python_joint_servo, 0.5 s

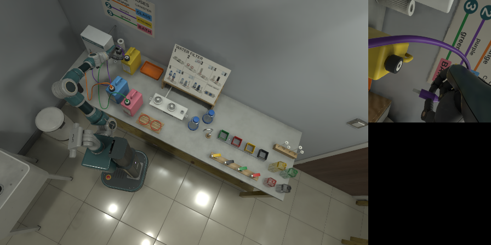R joints 145 10 99 106 -68 30 -140, 74 -681 1077, -91 -21 -35, 22 -98 2, 2, tips 18 35 105, 18 59 107, 7 45 63, -11 43 56, -22 42 51. Torso joints 516. Base. Camera -352 213 2400, -5 -35 -94, -98 -18 12
arm.servo_j([2.529, 0.168, 1.723, 1.856, -1.182, 0.520, -2.443])
arm.gripper.move(0.002)
arm.move_thumb(0.018, 0.035, 0.105)
arm.move_index(0.018, 0.059, 0.107)
arm.move_middle(0.007, 0.045, 0.063)
arm.move_ring(-0.011, 0.043, 0.056)
arm.move_little(-0.022, 0.042, 0.051)
torso.move(0.516)
base.move(0.000, 0.000, 0.000)

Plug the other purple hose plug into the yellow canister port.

arm.servo_j([2.506, 0.260, 1.731, 1.768, -1.167, 0.521, -2.434])
arm.gripper.move(0.000)
arm.move_thumb(0.021, 0.056, 0.092)
arm.move_index(0.023, 0.038, 0.093)
arm.move_middle(0.007, 0.044, 0.063)
arm.move_ring(-0.011, 0.043, 0.055)
arm.move_little(-0.021, 0.041, 0.052)
